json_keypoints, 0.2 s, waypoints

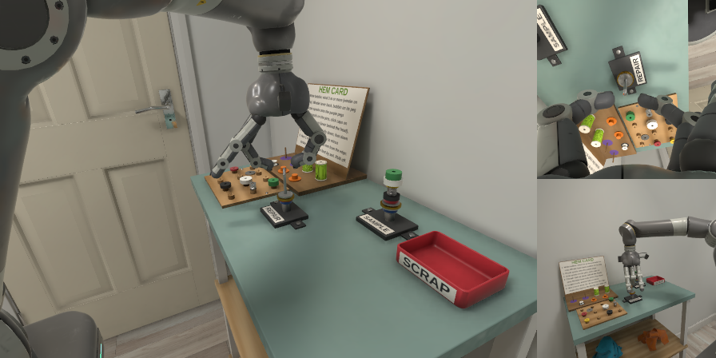R 546 125 106, 1 0 -100, -91 42 -1, 33, tips 0 -29 158, 30 125 157, 0 27 160, -30 121 160. Base. Camera 293 -341 300, 40 83 -38, 89 -46 -8
{"arm": {"points": [545.4, 124.4, 226.2, 570.2, 113.4, 106.3, 522.3, 135.8, 106.0], "thumb": [0.0, -29.4, 158.4], "index": [30.3, 124.7, 156.7], "middle": [0.0, 26.8, 160.3], "ring": [-30.3, 121.1, 160.2]}, "base": [0.0, 0.0, 0.000]}

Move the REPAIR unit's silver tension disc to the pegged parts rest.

{"arm": {"points": [545.7, 121.3, 168.6, 570.1, 110.3, 48.7, 522.3, 132.6, 48.6], "thumb": [0.0, -29.2, 158.5], "index": [30.3, 124.8, 156.6], "middle": [0.0, 26.9, 160.3], "ring": [-30.3, 124.3, 157.0]}}
